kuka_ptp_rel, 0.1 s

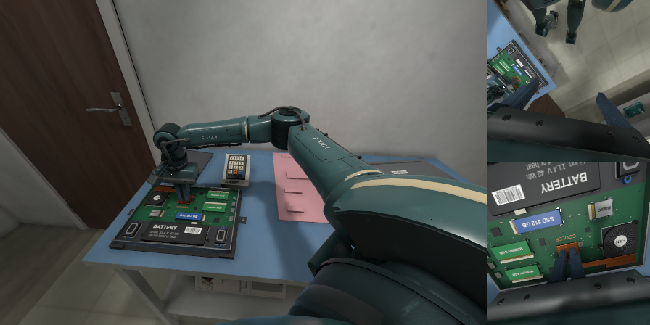R joints 89 33 -96 84 -88 83 -86, 521 -161 34, -2 3 -100, 70 71 0, 8. L joints 157 36 -112 98 145 -104 59, 316 157 399, 0 0 -100, 0 100 0, 110. Torso joints 324. Base. Head -40 36. Camera 97 -56 448, 62 -52 -58, -64 -77 0

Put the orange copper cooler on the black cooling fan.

R: GRIP(17.8)
